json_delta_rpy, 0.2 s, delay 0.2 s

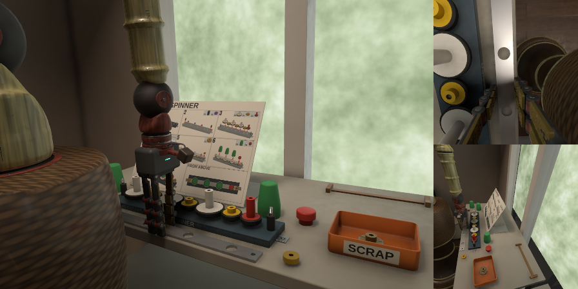R 274 -146 22, 0 0 -100, -97 23 0, 33. Camera -302 -488 338, 92 33 -21, 33 -94 -4

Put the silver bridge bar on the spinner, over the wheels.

{"arm": {"position": {"x": -0.1, "y": 0.5, "z": 32.3}, "grip": 0.17}}
